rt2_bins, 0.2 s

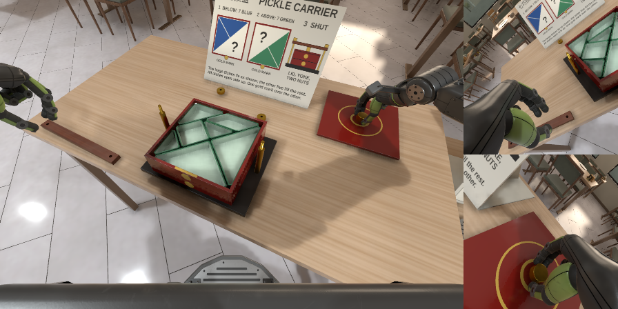R 574 -426 30, 0 0 -100, 100 -7 0, 29, tips 15 24 125, 24 68 126, 6 69 125, -10 41 66, -21 39 60. L 370 367 224, 0 0 -100, -93 37 0, 19, tips 15 -30 124, 24 -64 125, 7 -64 126, -10 -40 66, -22 -39 60. Base. Head 0 55. Camera 93 0 503, 57 0 -82, 0 -100 0

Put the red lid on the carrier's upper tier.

0 128 128 128 128 128 128 226 129 138 125 127 122 126 128 123 126 128 128 127 128 129 126 128 128 128 128 128 128 206 128 128 128 128 128 128 128 128 128 128 128 128 128 128 128 128 128 128 128 128
